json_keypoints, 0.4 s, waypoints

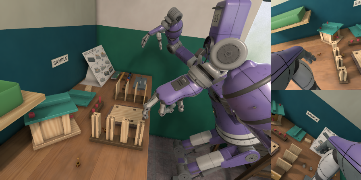R 466 -190 366, 0 0 -100, 100 0 0, 96, tips 15 -12 123, 21 106 124, 4 106 125, -13 107 122. L 402 380 271, -1 -26 -97, -94 -33 10, 96, tips 15 12 123, 24 -105 124, 6 -106 125, -10 -40 66. Base. Camera 472 753 516, 6 -89 -45, -99 -12 11
{"right": {"points": [466.7, -190.3, 486.2, 408.5, -190.3, 366.4, 524.5, -190.4, 366.1], "thumb": [14.9, -12.0, 123.1], "index": [21.1, 105.6, 124.2], "middle": [3.9, 106.3, 125.3], "ring": [-12.6, 106.7, 121.6]}, "left": {"points": [403.5, 411.4, 386.8, 348.0, 361.2, 276.5, 456.9, 399.7, 265.3], "thumb": [15.0, 12.3, 123.0], "index": [23.9, -105.4, 124.3], "middle": [6.0, -106.2, 125.3], "ring": [-9.9, -40.2, 66.0]}, "base": [0.0, 0.0, 0.000]}

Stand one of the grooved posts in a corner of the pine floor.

{"right": {"points": [466.9, -190.7, 485.9, 408.6, -190.8, 366.0, 524.6, -190.9, 365.8]}, "left": {"points": [442.4, 334.0, 357.3, 379.0, 303.3, 244.1, 493.0, 322.6, 234.5], "thumb": [15.0, 12.0, 123.1], "index": [23.5, -105.5, 124.3], "middle": [5.5, -106.2, 125.3], "ring": [-9.9, -39.9, 66.4]}, "base": [0.0, 0.1, 0.000]}
